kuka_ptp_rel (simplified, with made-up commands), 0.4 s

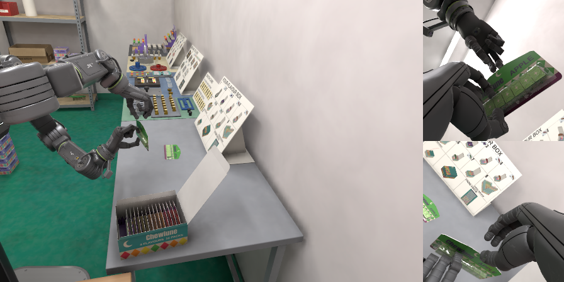R joints 107 2 -96 92 67 -69 74, 501 151 277, 6 3 -100, 91 40 7, 13, tips 13 27 105, 20 53 105, 6 52 105, -8 34 55, -18 33 50. L joints 6 23 -44 109 -107 -73 96, 491 171 197, 90 44 0, 0 0 -100, 8, tips 15 -24 91, 16 -51 92, 6 -38 53, -9 -35 47, -18 -35 43. Torso joints 745. Base. Camera 666 -661 643, 8 87 -49, 100 -5 6

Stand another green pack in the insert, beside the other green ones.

R: PTP_REL {A1 0.00, A2 0.34, A3 0.02, A4 0.30, A5 -0.02, A6 0.00, A7 -0.04}
R: GRIP(13.6)
L: GRIP(0.0)
